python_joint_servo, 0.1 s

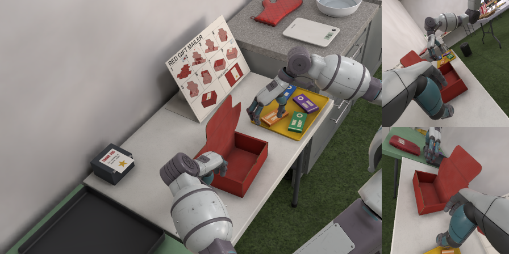R joints 25 32 -12 111 52 -79 -27, 597 -218 136, 1 -3 -100, 63 77 -2, 68, tips 21 14 153, 30 103 154, 6 103 154. L joints 42 44 -36 99 90 -70 -58, 597 158 145, 1 -17 -98, -6 98 -17, 59, tips 21 -18 153, 30 -98 154, 6 -98 155. Torso joints 541. Base. Camera 22 942 1338, 46 -56 -69, -81 -58 -8
right.servo_j([0.433, 0.560, -0.218, 1.941, 0.899, -1.385, -0.464])
right.gripper.move(0.068)
right.move_thumb(0.021, 0.014, 0.153)
right.move_index(0.030, 0.103, 0.154)
right.move_middle(0.006, 0.103, 0.154)
left.servo_j([0.726, 0.762, -0.635, 1.736, 1.572, -1.224, -1.020])
left.gripper.move(0.059)
left.move_thumb(0.021, -0.018, 0.153)
left.move_index(0.030, -0.098, 0.154)
left.move_middle(0.006, -0.098, 0.155)
torso.move(0.541)
base.move(0.000, 0.000, 0.000)

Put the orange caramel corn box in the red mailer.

right.servo_j([0.385, 0.552, -0.176, 1.972, 0.794, -1.361, -0.333])
right.gripper.move(0.069)
left.servo_j([0.726, 0.761, -0.636, 1.736, 1.571, -1.224, -1.020])
left.gripper.move(0.060)
left.move_thumb(0.021, -0.019, 0.153)
